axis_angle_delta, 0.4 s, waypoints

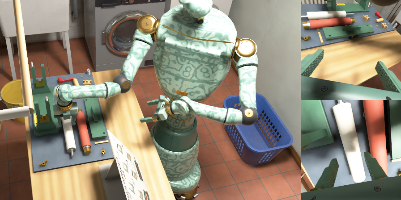R 489 -488 111, -1 0 -100, -54 84 0, 55. L 330 -136 173, 0 -85 -53, -100 -1 1, 110. Base. Camera 1549 125 1532, -69 -14 -71, -29 95 9

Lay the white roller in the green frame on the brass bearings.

right position: -0.2 0.2 -7.9; rotation: -0.42 -0.74 0.52 0.2
left position: 0.0 0.0 0.0
base: 0.0 0.0 0.0
